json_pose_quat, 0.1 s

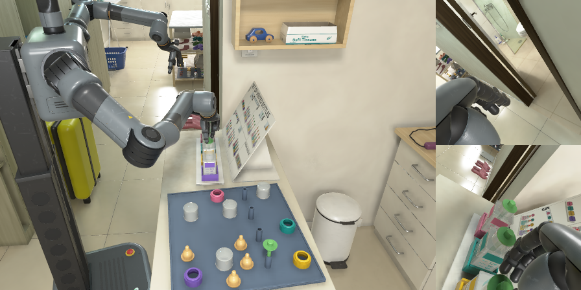R 526 -74 980, -1 -1 -100, 54 84 -1, 27, tips 17 23 124, 25 67 124, 6 67 124, -13 41 60. L 518 424 1118, 0 0 -100, -64 -77 0, 96, tips 17 13 122, 29 -106 123, 6 -107 125, -18 -107 121. Camera 168 -1184 1627, 29 81 -51, 94 -34 0
{"right": {"position": [0.526, -0.074, 0.980], "rotation": [0.002, -0.281, -0.960, 0.006], "gripper": 0.027, "thumb": [0.017, 0.023, 0.124], "index": [0.025, 0.067, 0.124], "middle": [0.006, 0.067, 0.124], "ring": [-0.013, 0.041, 0.060]}, "left": {"position": [0.518, 0.424, 1.118], "rotation": [0.000, -0.940, 0.342, -0.002], "gripper": 0.096, "thumb": [0.017, 0.013, 0.122], "index": [0.029, -0.106, 0.123], "middle": [0.006, -0.107, 0.125], "ring": [-0.018, -0.107, 0.121]}}

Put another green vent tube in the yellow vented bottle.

{"right": {"position": [0.527, -0.077, 0.998], "rotation": [0.002, -0.294, -0.956, 0.006], "gripper": 0.033, "thumb": [0.016, 0.023, 0.124], "index": [0.025, 0.072, 0.124], "middle": [0.006, 0.071, 0.125], "ring": [-0.013, 0.040, 0.064]}}
